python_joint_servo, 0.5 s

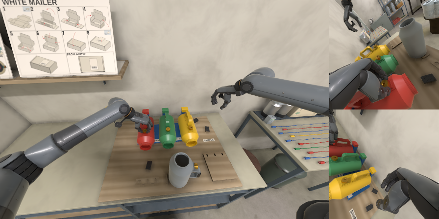R joints 63 97 -65 112 96 -44 7, 590 -344 335, 0 0 -100, 91 42 0, 32, tips 17 23 124, 26 71 124, 6 71 125, -13 40 67. L joints 46 48 -48 101 87 -65 -37, 556 76 193, 0 1 -100, -9 100 1, 16, tips 17 -31 123, 25 -63 124, 6 -64 124, -13 -40 64. Torso joints 780. Base. Head -5 41. Camera 133 -6 723, 75 -6 -66, -9 -100 0
right.servo_j([1.091, 1.688, -1.132, 1.946, 1.673, -0.774, 0.118])
right.gripper.move(0.032)
right.move_thumb(0.017, 0.023, 0.124)
right.move_index(0.026, 0.071, 0.124)
right.move_middle(0.006, 0.071, 0.125)
right.move_ring(-0.013, 0.040, 0.067)
left.servo_j([0.801, 0.846, -0.834, 1.755, 1.519, -1.137, -0.648])
left.gripper.move(0.016)
left.move_thumb(0.017, -0.031, 0.123)
left.move_index(0.025, -0.063, 0.124)
left.move_middle(0.006, -0.064, 0.124)
left.move_ring(-0.013, -0.040, 0.064)
torso.move(0.780)
base.move(0.000, 0.000, 0.000)
head.move(-0.086, 0.721)

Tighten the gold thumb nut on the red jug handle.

right.servo_j([1.091, 1.691, -1.132, 1.948, 1.676, -0.773, 0.117])
right.move_thumb(0.018, 0.022, 0.123)
left.servo_j([1.075, 0.577, -0.918, 1.249, 1.809, -1.698, -1.633])
left.gripper.move(0.001)
left.move_thumb(0.018, -0.038, 0.120)
left.move_index(0.024, -0.059, 0.122)
left.move_middle(0.006, -0.060, 0.122)
left.move_ring(-0.013, -0.040, 0.061)
head.move(-0.085, 0.721)
